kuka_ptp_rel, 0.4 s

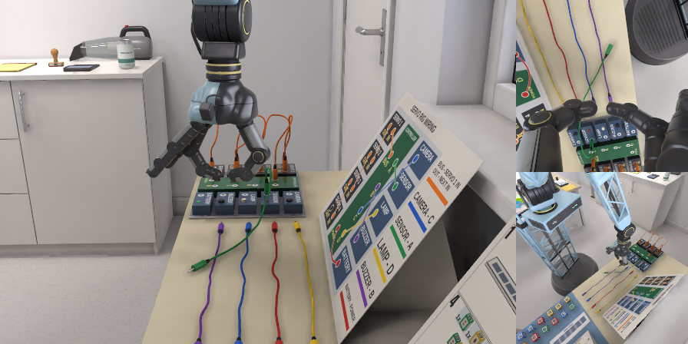R joints 20 49 28 122 120 -27 93, 578 30 127, -4 -4 -100, -81 58 1, 13, tips 0 -20 158, 30 125 157, 0 17 160, -30 125 157. Torso joints 580. Base. Camera 339 -862 463, 30 89 -33, 95 -33 -2

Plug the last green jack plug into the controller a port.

PTP_REL {A1 -5.86, A2 -2.06, A3 -15.69, A4 7.20, A5 -6.28, A6 17.46, A7 21.60}
GRIP(12.8)
